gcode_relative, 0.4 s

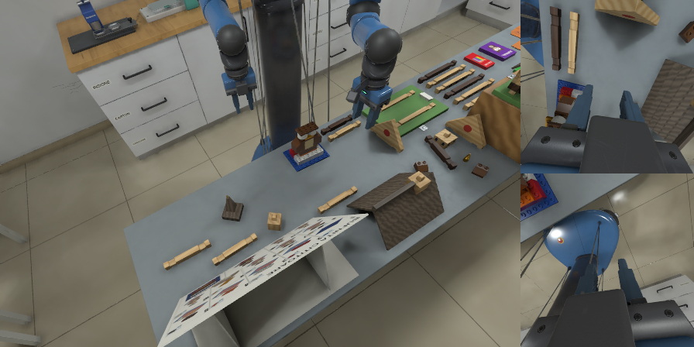R 166 -213 152, 0 0 -100, 0 -100 0, 34. L 358 106 155, 0 -1 -100, 96 30 -1, 44. Base. Camera 892 -285 750, -60 7 -80, 26 96 -11

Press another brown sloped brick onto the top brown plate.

T2 G91 G1 X36.6 Y83.1 Z-20.9 A0.2 B0.3 C4.2 S43.6
